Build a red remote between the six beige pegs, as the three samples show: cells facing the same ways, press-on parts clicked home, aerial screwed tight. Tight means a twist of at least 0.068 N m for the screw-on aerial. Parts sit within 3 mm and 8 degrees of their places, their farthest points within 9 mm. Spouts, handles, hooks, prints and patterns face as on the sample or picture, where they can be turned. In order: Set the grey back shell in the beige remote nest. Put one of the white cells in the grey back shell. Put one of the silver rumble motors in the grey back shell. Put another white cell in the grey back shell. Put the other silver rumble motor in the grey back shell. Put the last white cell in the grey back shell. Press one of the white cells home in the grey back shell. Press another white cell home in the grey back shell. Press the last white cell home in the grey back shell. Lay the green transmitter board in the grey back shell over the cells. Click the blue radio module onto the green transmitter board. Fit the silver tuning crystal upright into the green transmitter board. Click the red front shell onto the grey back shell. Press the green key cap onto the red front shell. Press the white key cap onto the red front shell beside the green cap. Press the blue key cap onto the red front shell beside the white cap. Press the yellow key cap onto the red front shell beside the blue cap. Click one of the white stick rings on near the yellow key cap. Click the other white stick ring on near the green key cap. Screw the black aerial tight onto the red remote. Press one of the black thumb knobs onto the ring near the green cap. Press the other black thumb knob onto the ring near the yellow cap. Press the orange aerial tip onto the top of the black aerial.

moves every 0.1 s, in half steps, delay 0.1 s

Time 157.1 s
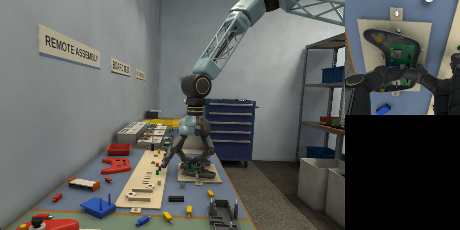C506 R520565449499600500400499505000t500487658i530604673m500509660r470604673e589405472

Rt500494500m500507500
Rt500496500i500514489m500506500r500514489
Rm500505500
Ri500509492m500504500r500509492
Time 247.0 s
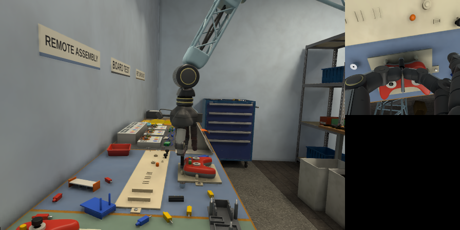C506 R511557450500600503544497590000t500487657i530598675m500509659r470602674e571389444

R501502496497618503500e475490457
R501502496497618503500
R501502498498610501500e478494462
R499502498500592500500
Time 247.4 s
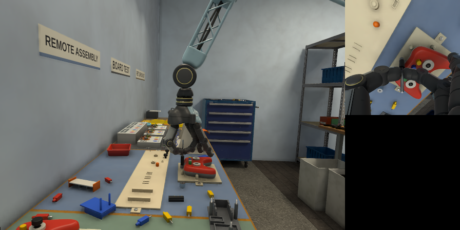C506 R511557450500600501596500527000t500487657i530598675m500509659r470602674e566387435

R499502498500574500500
R501502498499564502500e478498456
R501502498499562502500e468498438
R501502498500562500500e461502422
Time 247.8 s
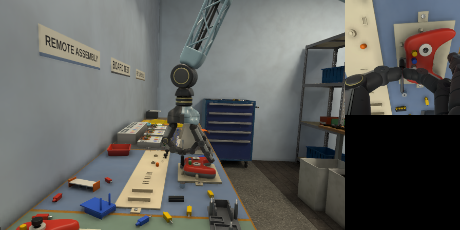C506 R511557450500600500597500474000t500487657i530598675m500509659r470602674e561387425

R499502498502562501500e457506412
R499502498502560501500e457512406
R499502498502556501500e455518405
R501502498502552501500e456524403
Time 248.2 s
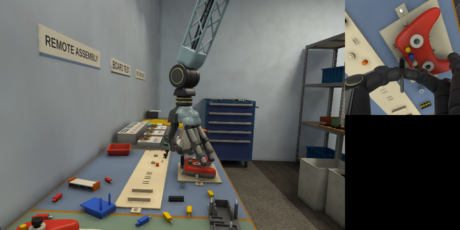C506 R511557449500600500579500439000t500487657i530598675m500509659r470602674e555388411

R498500499502544501500e460528409
R498500499501526502500e477520443
hold
hold
